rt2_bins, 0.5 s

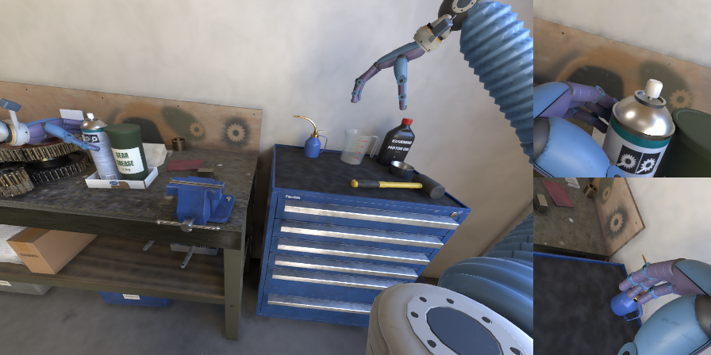R 347 -718 301, 0 0 -100, 100 0 0, 116, tips 15 -27 139, 23 111 142, 6 111 142, -11 111 137. L 936 -69 99, -14 -87 -46, -96 24 -16, 98, tips 15 15 142, 23 -98 143, 6 -98 142, -10 -99 137. Camera 128 -67 346, 62 -62 -49, -67 -74 10

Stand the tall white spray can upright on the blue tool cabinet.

0 127 128 128 128 128 128 0 128 128 128 128 128 128 128 128 128 128 128 128 127 125 126 128 128 128 53 128 126 130 128 131 128 128 132 128 128 132 128
